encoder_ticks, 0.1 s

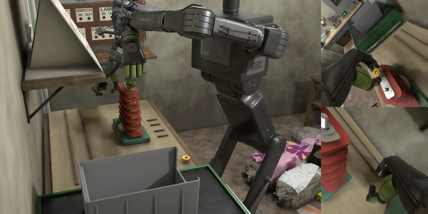R joints 112 55 -122 123 54 -60 80, 475 -219 118, 0 -1 -100, 100 0 0, 23, tips 17 20 106, 17 73 107, 6 44 74, -10 40 66, -22 39 59. L joints 108 -8 -99 74 87 -114 139, 472 -43 219, -1 0 -100, -44 -90 0, 21, tips 15 -28 124, 24 -64 125, 6 -63 125, -10 -40 66, -22 -39 59. Torso joints 464. Base. Camera 1092 956 630, -55 -73 -40, -80 61 -1
3317,2679,664,3445,2663,1362,2953,23,17,20,106,17,73,107,6,44,74,-10,40,66,-22,39,59,3279,1957,923,2887,3042,753,3631,21,15,-28,124,24,-64,125,6,-63,125,-10,-40,66,-22,-39,59,464,0,0,2048

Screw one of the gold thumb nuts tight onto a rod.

3317,2679,664,3445,2663,1362,2953,23,16,20,106,17,73,107,6,44,74,-10,40,66,-21,39,59,3279,1957,923,2887,3043,753,3630,4,17,-43,120,23,-55,123,5,-57,122,-10,-40,63,-21,-39,56,464,0,0,2048
